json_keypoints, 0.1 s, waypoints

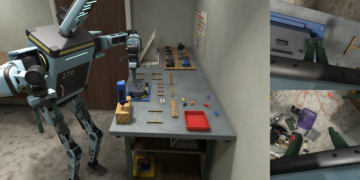R 352 -376 144, 1 0 -100, 17 99 0, 70. L 349 321 82, 0 -1 -100, -46 89 -1, 8. Base. Camera 1135 -778 650, -52 73 -44, 83 56 -4
{"right": {"points": [351.5, -376.3, 264.1, 344.5, -420.3, 143.9, 359.8, -331.6, 144.3]}, "left": {"points": [348.9, 322.9, 201.6, 342.4, 333.6, 81.5, 355.4, 309.0, 81.8]}, "base": [0.0, 0.0, 0.000]}

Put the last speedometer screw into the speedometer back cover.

{"right": {"points": [352.2, -375.7, 264.9, 345.3, -419.6, 144.7, 360.5, -330.9, 145.1]}, "left": {"points": [348.7, 322.4, 197.2, 344.2, 330.1, 77.2, 353.5, 312.4, 77.3]}, "base": [0.1, 0.3, 0.000]}
